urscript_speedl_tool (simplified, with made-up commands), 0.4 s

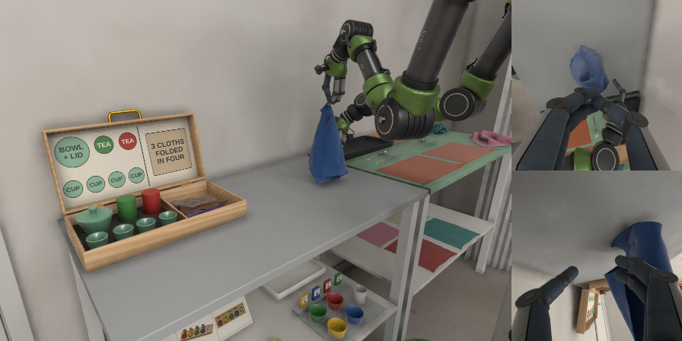R 276 344 1248, -52 75 -41, 53 -9 -84, 53, tips 0 -36 146, 12 34 147, -12 34 146. L 258 137 1140, -3 98 21, -44 -20 87, 0, tips 0 1 144, 12 -5 147, -12 -2 146. Base. Camera 1290, 0 32 95, 100 1 0

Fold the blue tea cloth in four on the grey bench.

right: speedl(in_tool([-0.018, 0.028, 0.015, 0.18, -0.04, 0.10]), a=5)
right: rq_move(163)
right: set_thumb([0.000, 0.009, -0.002])
right: set_index([0.000, -0.006, 0.000])
right: set_middle([0.000, -0.008, 0.000])
left: speedl(in_tool([0.000, 0.000, 0.000, 0.00, 0.00, 0.00]), a=5)
left: rq_move(255)
left: set_thumb([0.000, 0.000, 0.000])
left: set_index([0.000, 0.000, 0.000])
left: set_middle([0.000, 0.000, 0.000])
set_base([0.000, 0.000, 0.000])
